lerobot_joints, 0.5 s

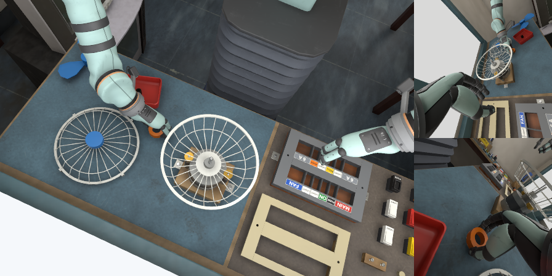R joints 79 49 -122 80 -12 27 63, 448 -191 14, 0 0 -100, 8 100 0, 35, tips 13 15 104, 20 63 105, 6 62 105. L joints 83 84 -88 122 99 -40 15, 435 203 252, 0 0 -100, -61 79 0, 22, tips 12 -22 105, 20 -57 106, 5 -57 105. Torso joints 297. Base. Camera 714 -15 756, -38 -5 -93, -38 92 11
{"right_j1.pos": 78.9, "right_j2.pos": 48.8, "right_j3.pos": -122.4, "right_j4.pos": 80.2, "right_j5.pos": -12.2, "right_j6.pos": 27.4, "right_j7.pos": 62.7, "right_grip.pos": 44, "right_thumb_x.pos": 12.7, "right_thumb_y.pos": 14.8, "right_thumb_z.pos": 104.3, "right_index_x.pos": 20.4, "right_index_y.pos": 63.4, "right_index_z.pos": 105.2, "right_middle_x.pos": 5.6, "right_middle_y.pos": 62.2, "right_middle_z.pos": 105.1, "left_j1.pos": 83.4, "left_j2.pos": 83.6, "left_j3.pos": -88.1, "left_j4.pos": 122.0, "left_j5.pos": 98.9, "left_j6.pos": -39.8, "left_j7.pos": 15.3, "left_grip.pos": 27, "left_thumb_x.pos": 12.4, "left_thumb_y.pos": -22.3, "left_thumb_z.pos": 104.7, "left_index_x.pos": 20.1, "left_index_y.pos": -56.8, "left_index_z.pos": 105.7, "left_middle_x.pos": 5.0, "left_middle_y.pos": -57.2, "left_middle_z.pos": 105.4, "t1.pos": 296.5, "forward.pos": 0.0, "left.pos": 0.0, "turn_left.pos": 0.0}

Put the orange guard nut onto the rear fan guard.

{"right_j1.pos": 91.6, "right_j2.pos": 54.1, "right_j3.pos": -127.5, "right_j4.pos": 90.1, "right_j5.pos": -14.6, "right_j6.pos": 30.6, "right_j7.pos": 66.0, "right_grip.pos": 25, "right_thumb_x.pos": 15.2, "right_thumb_y.pos": 43.4, "right_thumb_z.pos": 95.3, "right_index_x.pos": 18.4, "right_index_y.pos": 48.9, "right_index_z.pos": 101.7, "right_middle_x.pos": 4.5, "right_middle_y.pos": 48.7, "right_middle_z.pos": 100.6, "left_j1.pos": 83.4, "left_j2.pos": 83.6, "left_j3.pos": -88.1, "left_j4.pos": 122.0, "left_j5.pos": 98.9, "left_j6.pos": -39.8, "left_j7.pos": 15.3, "left_grip.pos": 27, "left_thumb_x.pos": 12.4, "left_thumb_y.pos": -22.2, "left_thumb_z.pos": 104.7, "left_index_x.pos": 20.1, "left_index_y.pos": -56.7, "left_index_z.pos": 105.7, "left_middle_x.pos": 5.1, "left_middle_y.pos": -57.1, "left_middle_z.pos": 105.4, "t1.pos": 296.6, "forward.pos": -0.1, "left.pos": 0.0, "turn_left.pos": 0.0}
